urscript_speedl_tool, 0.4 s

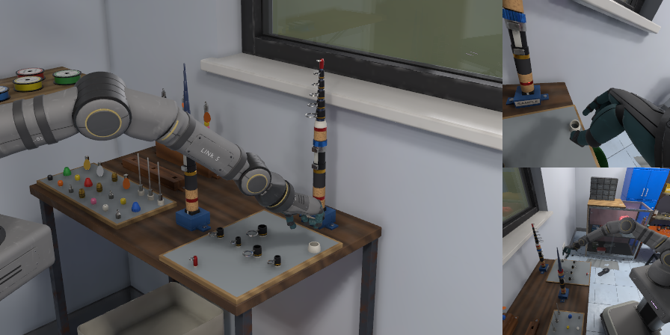R 98 668 1309, 1 87 50, 100 1 -3, 21, tips 12 16 105, 13 62 105, 5 37 62. Base. Camera 748, -1 38 92, 100 2 0

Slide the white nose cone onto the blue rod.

speedl(in_tool([-0.003, 0.001, 0.004, 0.00, 0.00, 0.00]), a=5)
rq_move(190)
set_thumb([0.000, 0.000, 0.000])
set_index([0.000, 0.000, 0.000])
set_middle([0.000, 0.000, 0.000])
set_base([0.000, 0.000, 0.000])
